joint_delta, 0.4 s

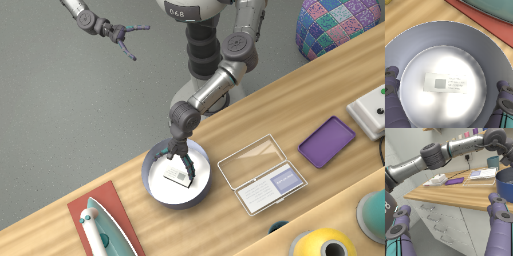R joints 141 79 30 138 14 -27 -5, 250 -90 1063, 17 98 -7, 95 -18 -25, 83, tips 0 -50 96, 8 49 97, -8 49 97. L joints 96 12 76 45 88 50 -62, 565 98 963, 60 -12 -79, -17 -98 2, 83, tips 0 59 90, 8 -58 92, -8 -58 91. Torso joints 312. Camera 797 341 1927, -34 -21 -91, -28 95 -12

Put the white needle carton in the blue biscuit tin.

L608594494700488569598500t500500500i500501501m500500500
